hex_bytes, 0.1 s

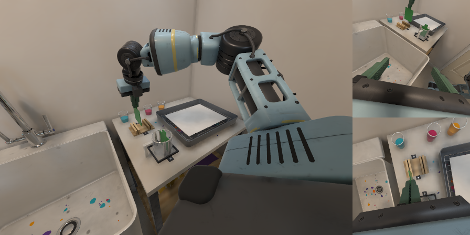R -182 224 475, -21 94 28, 81 0 59, 2. L -308 241 4, 34 50 80, 92 -1 -39, 110. Base. Head -58 32. Camera 406, 0 52 85, 100 0 0

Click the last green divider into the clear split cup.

6F283D74E800800800FEF800800800800800800000800800800800800
